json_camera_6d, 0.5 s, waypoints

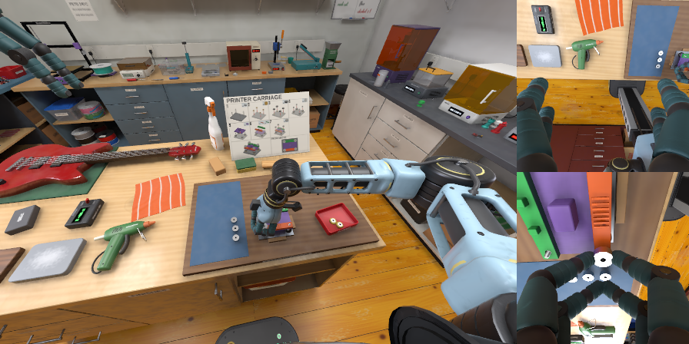R 2 167 536, -28 70 66, 12 71 -70, 13, tips 18 -14 130, 19 15 130, -19 4 127, -19 -5 127. L -372 -132 267, 0 71 71, 98 -12 12, 112, tips 19 66 131, 19 -66 131, -19 -66 131, -19 66 131. Base. Head -10 45. Camera 1448, 0 -70 -71
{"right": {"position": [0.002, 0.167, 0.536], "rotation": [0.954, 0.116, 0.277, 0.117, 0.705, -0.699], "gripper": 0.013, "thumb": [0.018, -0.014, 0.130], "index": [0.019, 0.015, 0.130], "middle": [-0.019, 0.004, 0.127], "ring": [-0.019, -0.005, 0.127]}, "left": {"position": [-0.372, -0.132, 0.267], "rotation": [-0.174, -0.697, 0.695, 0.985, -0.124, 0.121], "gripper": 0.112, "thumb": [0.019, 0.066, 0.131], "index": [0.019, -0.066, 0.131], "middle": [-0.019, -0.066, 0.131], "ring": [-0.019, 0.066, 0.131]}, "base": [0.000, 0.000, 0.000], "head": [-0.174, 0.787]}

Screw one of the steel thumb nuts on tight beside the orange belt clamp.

{"right": {"position": [0.002, 0.163, 0.541], "rotation": [0.924, 0.381, 0.026, -0.264, 0.687, -0.677], "gripper": 0.000, "thumb": [0.018, 0.014, 0.112], "index": [0.019, -0.028, 0.097], "middle": [-0.019, -0.027, 0.101], "ring": [-0.019, 0.027, 0.101]}, "left": {"position": [-0.372, -0.132, 0.268], "rotation": [-0.174, -0.698, 0.694, 0.985, -0.123, 0.122], "gripper": 0.112, "thumb": [0.019, 0.066, 0.131], "index": [0.019, -0.066, 0.131], "middle": [-0.019, -0.066, 0.131], "ring": [-0.019, 0.066, 0.131]}, "base": [0.000, 0.000, 0.000], "head": [-0.174, 0.787]}
